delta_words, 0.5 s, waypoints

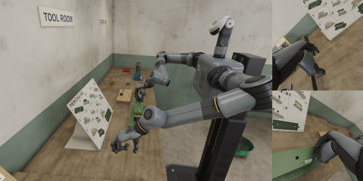R 54 489 1039, -4 100 -2, -70 -2 72, 23, tips 16 27 123, 25 65 124, 6 66 124, -14 43 57. L -15 520 559, 0 100 0, 100 0 -6, 65, tips 17 -6 123, 27 -87 125, 6 -87 125, -13 -40 66. Base. Camera 633, 2 38 92, 100 -6 0

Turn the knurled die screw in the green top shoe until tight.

R right 2 away 1 tipaway 2 ccw 55 tipleft 1 open 3t501499500i500503500m500501500r500500500 L away 1t500500500i500500500m500499499r500500500 B500500500
